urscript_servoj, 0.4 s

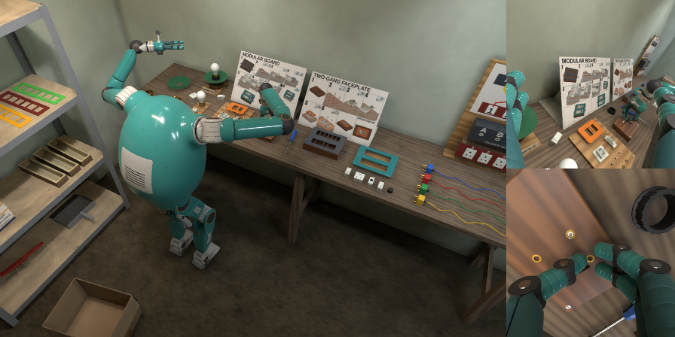R joints 77 68 -59 102 80 -89 80, 504 -270 872, 6 -5 -100, 87 -48 8, 7, tips 0 -12 145, 12 11 147, -12 12 147. L joints 30 62 27 116 108 -54 88, 501 281 1193, 64 -76 -7, -70 -62 35, 126, tips 0 75 145, 12 -74 147, -12 -74 147. Torso joints 445. Base. Camera -862 -991 2171, 58 35 -73, 51 -86 0
servoj([1.3499, 1.1794, -1.0255, 1.7855, 1.3910, -1.5510, 1.4037]) # right
rq_move(241) # right
set_thumb([0.000, -0.012, 0.145]) # right
set_index([0.012, 0.011, 0.147]) # right
set_middle([-0.012, 0.012, 0.147]) # right
servoj([0.5202, 1.0796, 0.4626, 2.0167, 1.8776, -0.9465, 1.5408]) # left
rq_move(0) # left
set_thumb([0.000, 0.075, 0.145]) # left
set_index([0.012, -0.074, 0.147]) # left
set_middle([-0.012, -0.074, 0.147]) # left
set_torso([0.445])
set_base([0.000, 0.000, 0.0000])

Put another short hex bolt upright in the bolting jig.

servoj([1.3712, 1.1890, -1.0096, 1.7910, 1.4141, -1.5797, 1.4034]) # right
rq_move(230) # right
set_thumb([0.000, -0.015, 0.145]) # right
set_index([0.012, 0.014, 0.147]) # right
set_middle([-0.012, 0.014, 0.147]) # right
